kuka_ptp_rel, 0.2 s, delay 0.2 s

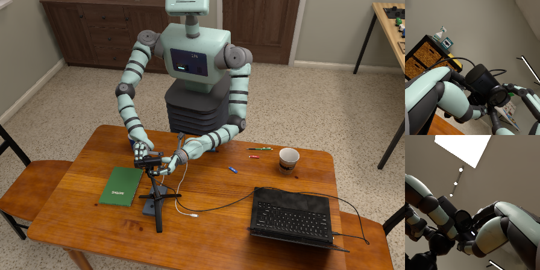R joints 77 16 -87 49 83 76 -46, 688 53 319, 90 45 1, -2 1 100, 28, tips 13 16 104, 17 57 105, 4 57 105. L joints 39 16 -16 81 9 -14 116, 677 85 286, 52 -85 11, -85 -52 0, 17, tips 13 -18 104, 13 -57 105, 5 -37 53. Torso joints 265. Base. Camera 1270 565 1151, -66 -29 -69, -37 93 -4

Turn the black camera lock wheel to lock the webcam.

R: PTP_REL {A1 0.00, A2 0.03, A3 0.01, A4 0.07, A5 0.00, A6 0.01, A7 -0.04}
R: GRIP(13.4)
L: PTP_REL {A1 5.08, A2 6.88, A3 -10.17, A4 -3.88, A5 4.57, A6 9.28, A7 2.14}
L: GRIP(1.9)
